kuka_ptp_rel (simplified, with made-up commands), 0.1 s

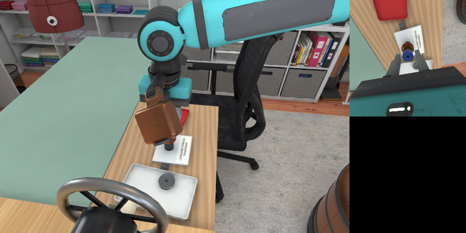R joints -28 28 74 0 78 -80, 825 408 852, -1 0 -100, -95 -32 1, 38. Camera 587 770 1242, 39 -65 -65, -87 -50 -2

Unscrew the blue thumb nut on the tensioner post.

PTP_REL {A1 0.00, A2 0.05, A3 -0.05, A4 -0.06, A5 0.08, A6 11.61}
